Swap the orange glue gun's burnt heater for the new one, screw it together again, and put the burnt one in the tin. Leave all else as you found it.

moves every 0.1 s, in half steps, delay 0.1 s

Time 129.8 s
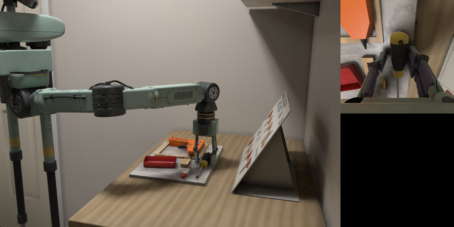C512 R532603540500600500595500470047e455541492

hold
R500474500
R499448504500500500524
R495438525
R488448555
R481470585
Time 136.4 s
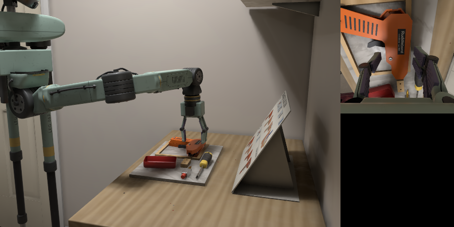C512 R523593572505600498593495463070e460533505

hold
hold
hold
R500500500500500500460
R500500500500500500460
R500500500500500500460
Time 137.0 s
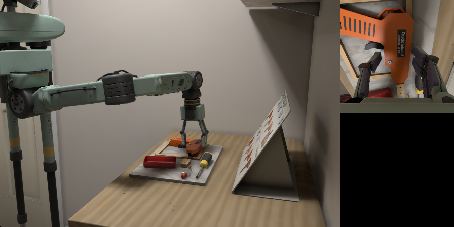C512 R524596572506600498593494463070e461535504

R500500500500500500460
R500500500500500500460
R500500500500500500490
R500500500500500500490
R500500500500500500490
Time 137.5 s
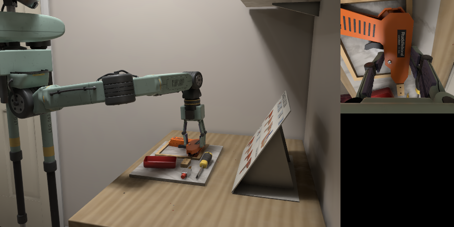C512 R524596572506600498593494463056e461535504

hold
hold
hold
hold
R500470498
R496444491
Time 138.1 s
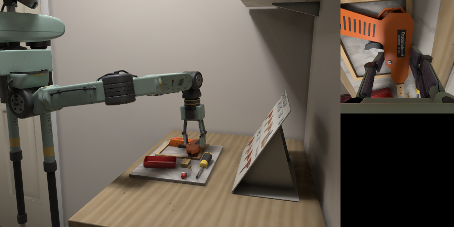C512 R524596572506600498593494463055e461535504

R486440456
R475464417500498502500
R467484388501498504500
R464494385501496506500
R464500381
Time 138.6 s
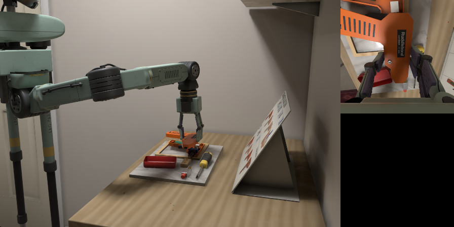C512 R518586554505600499593495464055e453529493

R463500379501498504500
R464500381501498504500
R464500383501496504500
R464502381
R463500379500498502500
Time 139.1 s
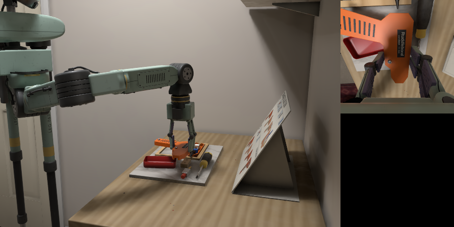C512 R509586523503600500594497467055e436530472

R464500381500498502500e429516448
R464500383499496504500e433516455
R464500381e432508462
R466504382498498502500
R469522396500498502500
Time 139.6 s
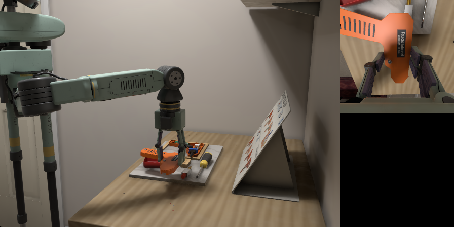C512 R500586496501600500595499470055e417533459

R475546419
R485570452498498502500
R495582483
R500570500
R500546502
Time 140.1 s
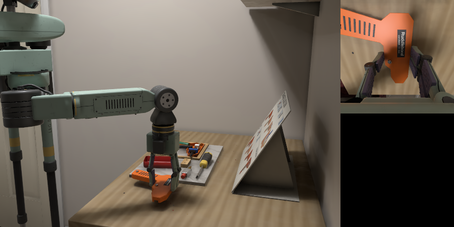C512 R495601478500600500596500471055e408539454

R500518502
hold
hold
hold
R500502500500500500515
hold
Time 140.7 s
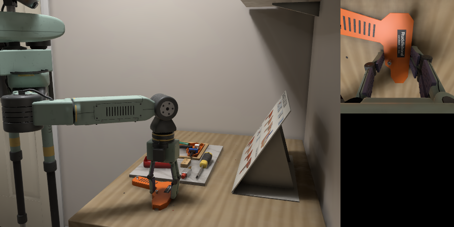C512 R495604479500600500596500471055e408542454

hold
hold
hold
hold
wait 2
R500470500
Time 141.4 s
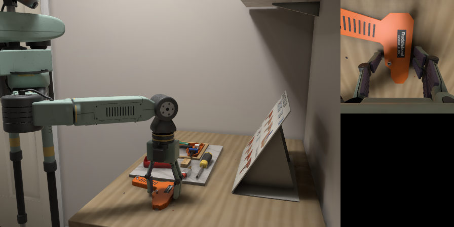C512 R495605479500600500596500471071e408542454

R503440504500500500478
R510430531
R520440565
R530466596
R536488609
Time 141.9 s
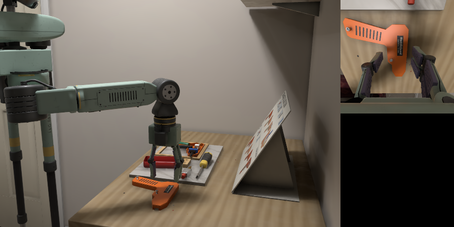C512 R497592485500600500596500471060e411536456

R538500619
R539502621
R539500623
R538500617
R536500619
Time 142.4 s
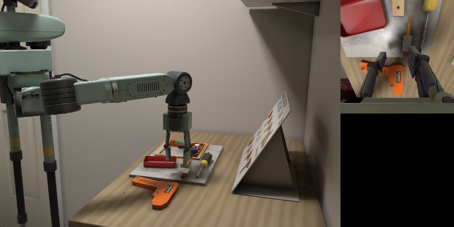C512 R506591512500600499596500471049e430534467

R536500619
R539500623
R538500619
R538500619
R535502612
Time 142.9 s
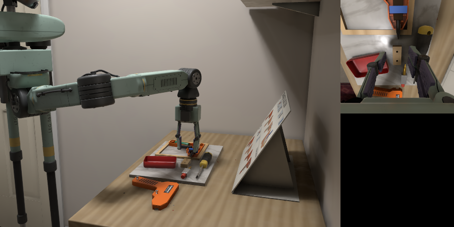C512 R517591546500600499596500471049e450533486

R525514581
R514526544
R507522515
R503508504
hold
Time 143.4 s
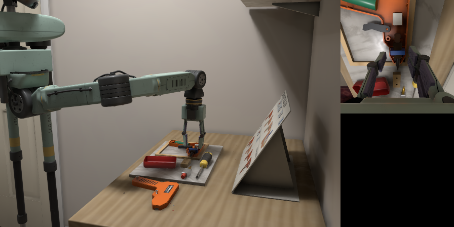C512 R522595563500600499596500471049e459535500

hold
R500510500500498500497
R500520500
R500520500
R500512498
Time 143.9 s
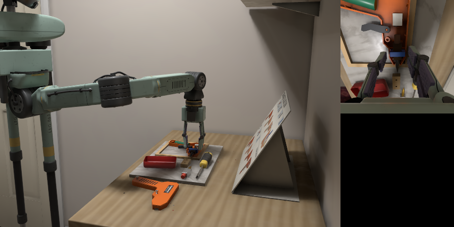C512 R522596563500600500596500472047e459536500

R500506498
hold
hold
R500500500500500500460
R500500500500500500460
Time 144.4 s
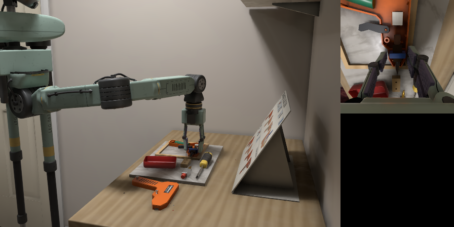C512 R522598563500600500596500472046e459537499

R500500500500500500460
R500500500500500500460
hold
hold
hold
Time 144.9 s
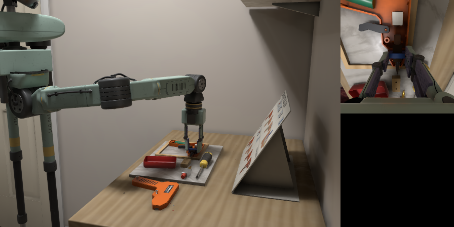C512 R522598563500600500596500472035e459537499

hold
hold
hold
R500478500
R496456503
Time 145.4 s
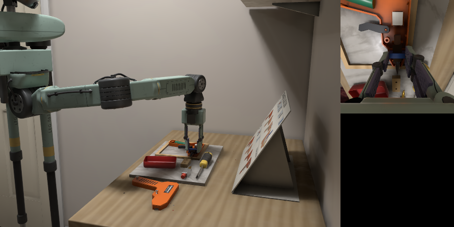C512 R522598563500600500596500472034e459537499

R473450507
R446462514
R424482518500502500500e482492469
R417504522e482502467
R439534513
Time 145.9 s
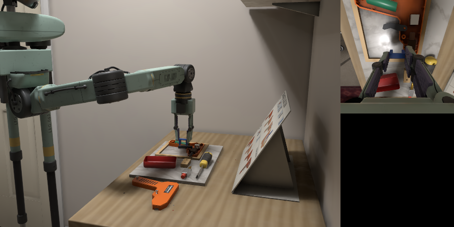C512 R511589566501600500596499471034e456532496

R469552508
R491550504
R498532500
R500514500
hold
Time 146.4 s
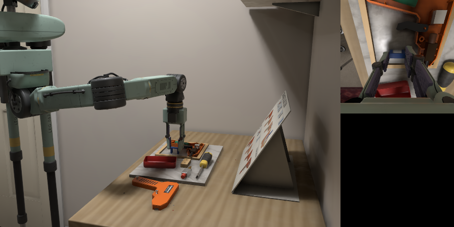C512 R505598568500600500596500471034e455536493

hold
hold
R500500500500500500510
hold
hold
hold
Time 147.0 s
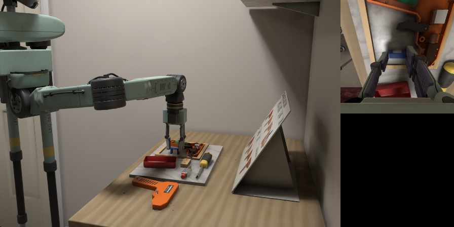C512 R505599568500600500596500471042e455536492

hold
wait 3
R506478499500500500486
R520460496
R555466490
R585488484
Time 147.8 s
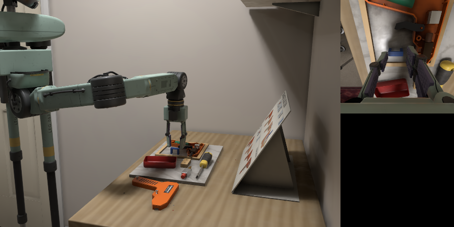C512 R505596568500600500596500471042e455534493

R584514482
R561528487
R531530492
R512524498
R502514502
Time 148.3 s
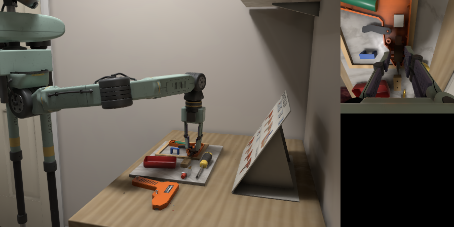C512 R522597564499600500596501471030e459537500

hold
hold
R500500498500500500470
hold
hold
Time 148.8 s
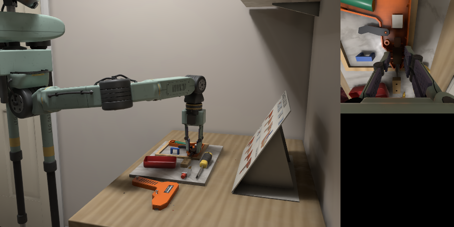C512 R523599564500600500596500471030e459538500

hold
hold
hold
hold
hold
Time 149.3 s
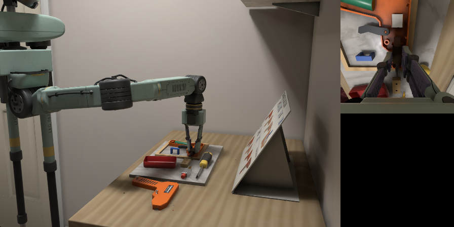C512 R523599564500600500596500471020e459538500

hold
hold
R500476502
R507456505
R536456518
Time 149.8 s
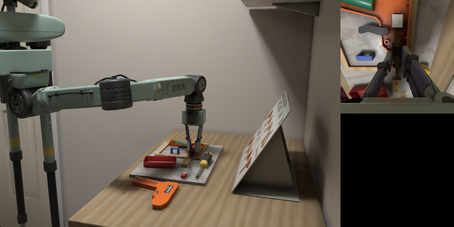C512 R523599564500600500596500471019e459537500

R565474533
R585492543
R588504545
R565530533
R533550516
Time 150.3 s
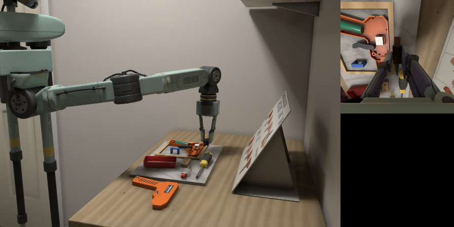C512 R538592572498600500596502471019e466536520

R513550504
R504534501
R500516500
hold
hold
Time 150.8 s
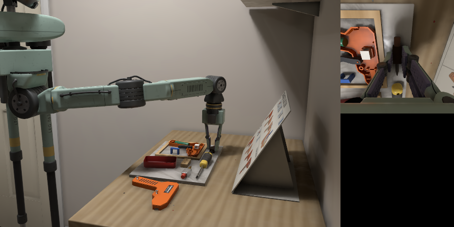C512 R543601574500600500596500471019e467541525

R500500500500500500510
R500500500500500500509
hold
hold
hold
